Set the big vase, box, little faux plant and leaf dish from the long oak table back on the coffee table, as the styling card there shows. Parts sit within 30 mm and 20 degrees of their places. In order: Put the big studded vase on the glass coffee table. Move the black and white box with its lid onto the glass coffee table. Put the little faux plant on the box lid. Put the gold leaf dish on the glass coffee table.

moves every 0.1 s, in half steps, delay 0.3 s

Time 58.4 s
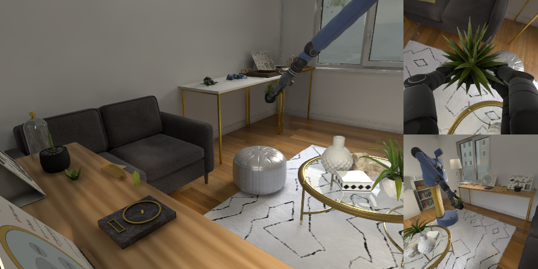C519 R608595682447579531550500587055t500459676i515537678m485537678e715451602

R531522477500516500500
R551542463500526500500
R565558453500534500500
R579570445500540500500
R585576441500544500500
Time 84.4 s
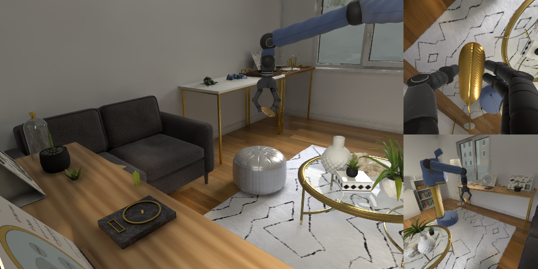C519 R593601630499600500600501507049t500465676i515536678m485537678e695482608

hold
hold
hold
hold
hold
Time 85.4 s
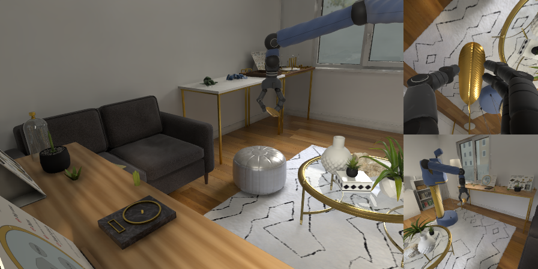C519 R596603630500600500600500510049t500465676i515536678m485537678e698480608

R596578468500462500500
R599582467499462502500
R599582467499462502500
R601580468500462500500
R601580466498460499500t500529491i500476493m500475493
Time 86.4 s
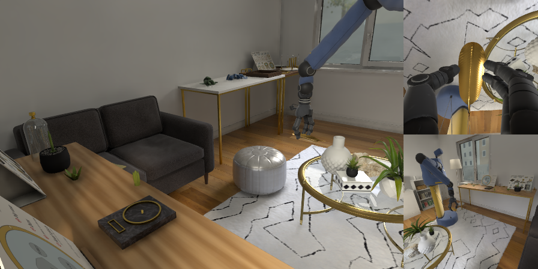C519 R642641614501600500575499566049t500465676i515536678m485537678e707467607

R599580467500462500500
R601580468500462500500
R599580465500462500500
R591574471500464500500
R580564473500470500500
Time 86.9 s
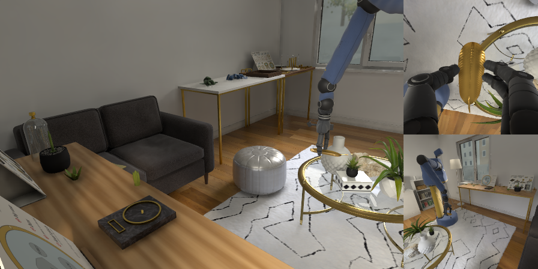C519 R667663606500600500548500588049t500465676i515536678m485536678e703474608

R560548479502478501500
R541532485502484501500
R520516492
hold
hold
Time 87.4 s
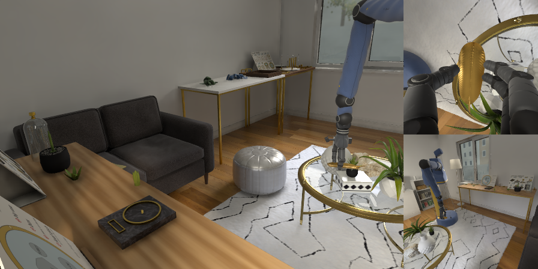C519 R687679600500600500523500597049t500465676i515536678m485536678e700485608

hold
hold
hold
R504500499
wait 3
R507520498501500498500
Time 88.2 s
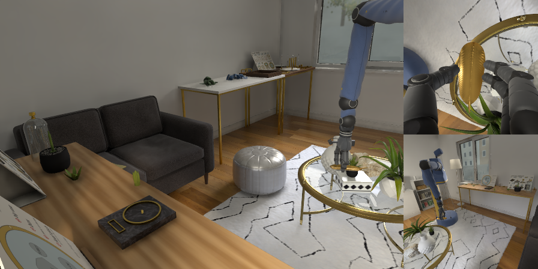C519 R689681599500600500521500598049t500465676i515536678m485536678e700485608

R516542497503500497500
R527572497505500498500
R533594497506502496500
R538616494508502494500
R544622495509502493500
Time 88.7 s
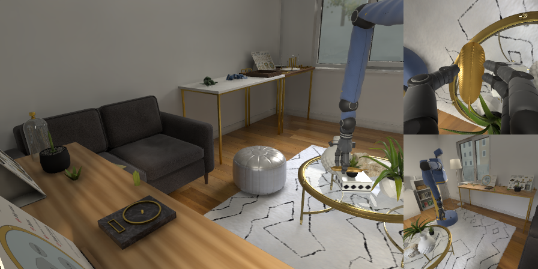C519 R691686599502600501521498598049t500465676i515536678m485536678e699493608

R553614495511502493500
R558600497510502495500e492604476
R568576499512502496500e493582478
R574554501511500498500e502562482
R582538503510500497500
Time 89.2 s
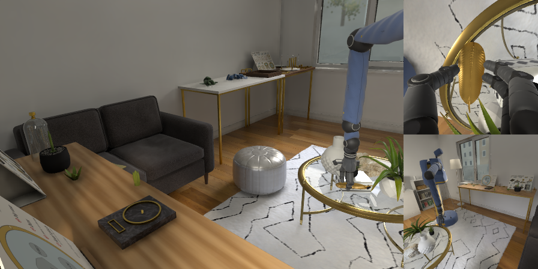C519 R703715598507599508522491597049t500465676i515536678m485536678e696523604

R583530506509500499500
R574524507
R567518509
R550516507
R533516508
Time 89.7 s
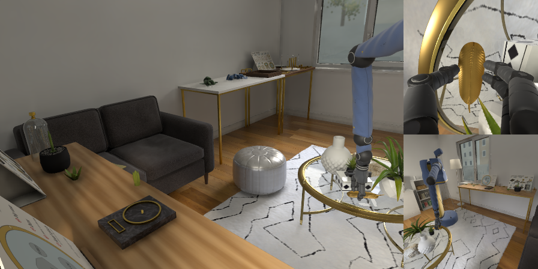C519 R722728599509598515523483596049t500465676i515536678m485536678e699535600

R525514509
R519514507
R511508504501500498500
hold
R502500501
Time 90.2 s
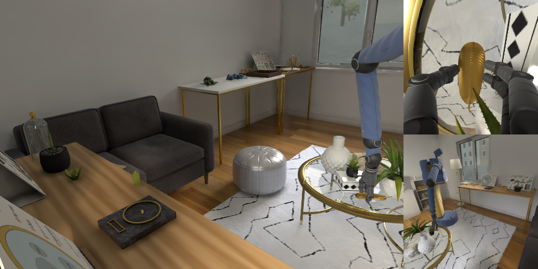C519 R733732602509598515523483596049t500465676i515536678m485536678e702540598

hold
hold
R498504499
R496506499
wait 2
R498504499t500515496i500488497m500487497
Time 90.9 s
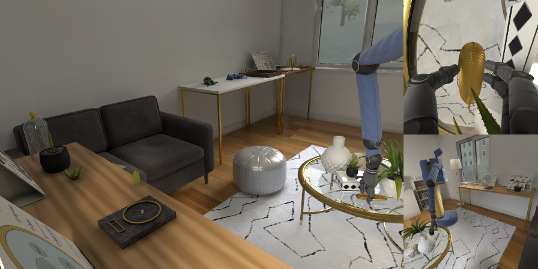C519 R734733602510598515523483596048t500465676i515536678m485536678e702541598

R498500499t500499500i500499500m500499500
Rt500499500i500501500m500501500
R501500498t500498500i500502500m500502500
R501500498t500497500i500503500m500503500
R501496498t500496500i500503500m500503500
R499484497i500501500m500501500
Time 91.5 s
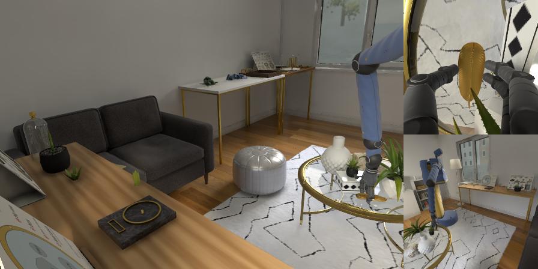C519 R733733602509598515523483596053t500463676i515539678m485539678e702541598

R499468496t500497500i500501500m500501500
R494458494501500503500
R482454491
R458446487502498507500
R436434484500498511500
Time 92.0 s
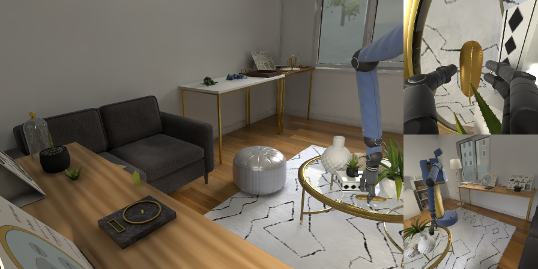C519 R733727602509598516523483596059t500458676i515540678m485541678e701535600

R421420483498498516500
R416408485495498520500
R417400488491496525500
R420398491490496528500
R426404493490498528500
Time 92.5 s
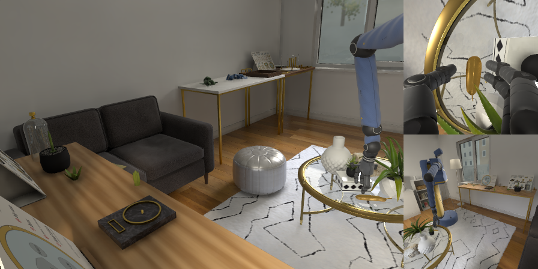C519 R716709598498599516523485596060t500458676i515541678m485541678e700516605

R434416494491498526500
R449436495491498520500
R467458497493498514500
R482480498
hold
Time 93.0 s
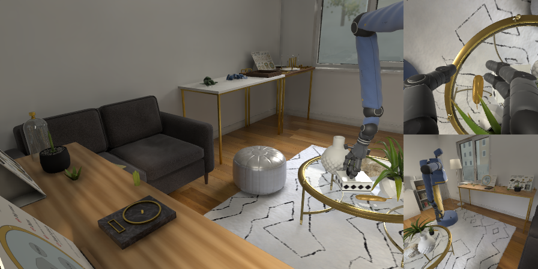C519 R698686596478597508523497597060t500458676i515541678m485541678e701495608

hold
hold
R501500498
hold
hold
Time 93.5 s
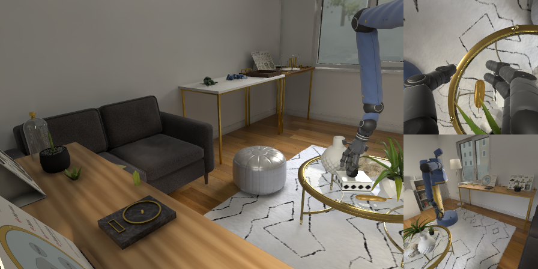C519 R696683596475597506522500597060t500458676i515541678m485541678e701493608

hold
hold
hold
hold
hold
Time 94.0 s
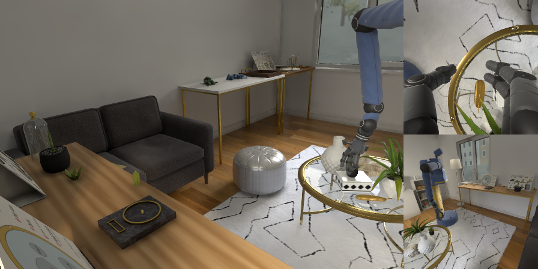C519 R696683596475597506522500597060t500458676i515541678m485541678e701493608

hold
hold
hold
hold
hold
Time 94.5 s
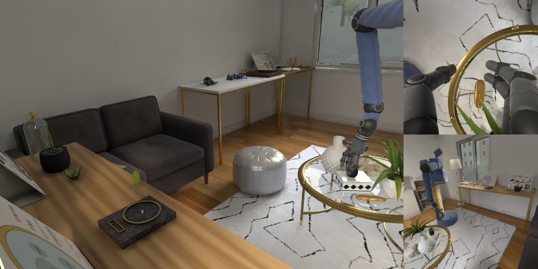C519 R696683596475597506522500597060t500458676i515541678m485541678e701493608

done
